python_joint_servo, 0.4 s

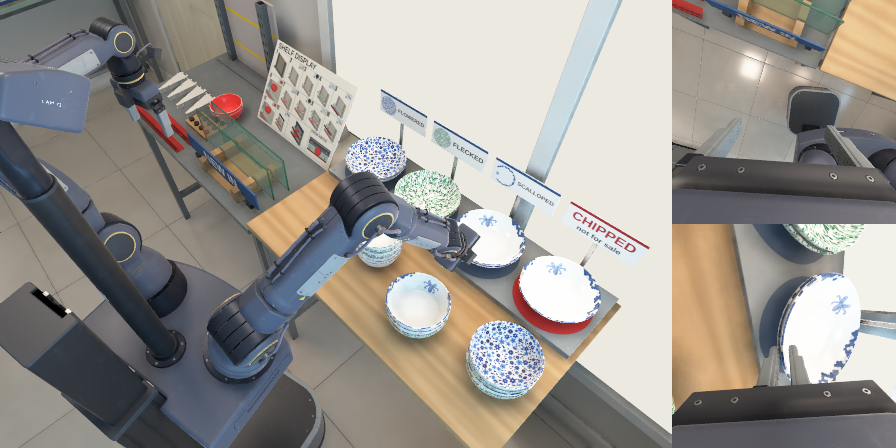R joints 13 41 -22 90 28 10 -131, 585 -455 83, 53 -14 -83, 81 -22 55, 12. L joints -5 -7 -3 96 -20 92 2, 330 307 383, 0 0 -100, 0 -100 0, 110. Torso joints 531. Base. Camera -150 -604 1084, 50 38 -78, 56 -83 -5
right.servo_j([0.228, 0.720, -0.379, 1.563, 0.491, 0.177, -2.286])
right.gripper.move(0.012)
left.servo_j([-0.093, -0.130, -0.044, 1.682, -0.355, 1.606, 0.040])
left.gripper.move(0.110)
torso.move(0.531)
base.move(0.000, 0.000, 0.000)

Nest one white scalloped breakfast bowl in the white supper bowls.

right.servo_j([0.210, 0.693, -0.393, 1.587, 0.485, 0.182, -2.279])
left.servo_j([-0.093, -0.132, -0.045, 1.683, -0.355, 1.606, 0.040])
base.move(0.000, 0.000, 0.001)
